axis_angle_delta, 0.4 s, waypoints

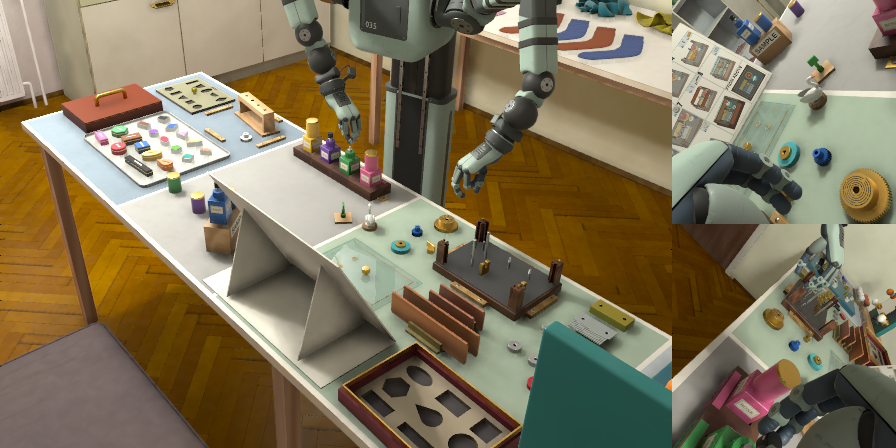R 369 61 119, -3 4 -100, 41 91 2, 7, tips 12 29 104, 21 47 105, 5 51 105, -8 35 49. L 420 412 112, -1 0 -100, -81 59 1, 25, tips 13 -20 104, 20 -59 106, 5 -58 105, -8 -34 55. Base. Camera 1724 953 942, -68 -47 -56, -57 82 0

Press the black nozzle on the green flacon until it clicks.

right position: 0.0 0.1 -0.7; rotation: 0.64 -0.33 -0.69 1.5; gripper: 0.0; thumb: 0.1 1.0 -0.3; index: -0.2 -0.5 -0.2; middle: 0.0 -0.5 -0.2; ring: 0.0 0.1 -0.2
left position: 0.0 0.0 0.0; gripper: 2.5; thumb: 0.0 0.0 0.0; index: 0.1 0.0 0.0; ring: 0.0 0.0 0.0
base: 0.0 0.0 0.0
